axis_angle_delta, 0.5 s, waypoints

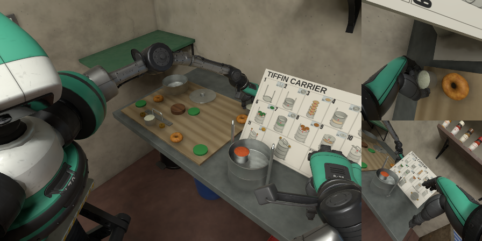R 651 38 278, 8 38 -92, 20 90 39, 96, tips 15 -12 123, 21 106 124, 4 106 125, -13 107 122, -28 104 102. L 586 652 45, -7 26 -96, -99 -11 4, 29, tips 15 -16 124, 15 -75 125, 6 -44 71, -10 -40 63, -21 -39 56. Base. Camera 483 -313 706, -19 78 -60, 98 16 -10

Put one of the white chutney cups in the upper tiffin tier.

right position: 0.0 0.0 0.0; thumb: 0.0 0.0 0.0; index: 0.0 0.0 0.0; ring: 0.0 0.0 0.0
left position: -5.0 -0.2 7.1; rotation: -0.13 0.00 -0.99 3.0; gripper: 1.4; thumb: 0.2 -2.2 -0.4; index: 0.2 2.2 -0.5; middle: 0.0 0.0 -0.6; ring: 0.0 0.0 -0.4; little: 0.0 -0.1 -0.4
base: 0.0 0.0 0.0
